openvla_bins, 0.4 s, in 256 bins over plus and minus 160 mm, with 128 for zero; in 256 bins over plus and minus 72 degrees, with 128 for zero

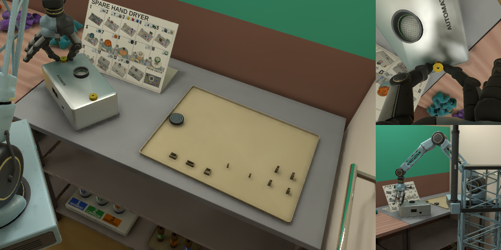R -470 -262 1365, -10 69 72, -98 8 -21, 24, tips 0 -25 176, 30 124 157, 0 22 178, -30 125 157. Base. Camera 1823, 9 -69 -72

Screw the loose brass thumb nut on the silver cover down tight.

128 128 128 123 163 164 9 128 140 123 128 123 132 128 109 120 128 123 132 128 128 128
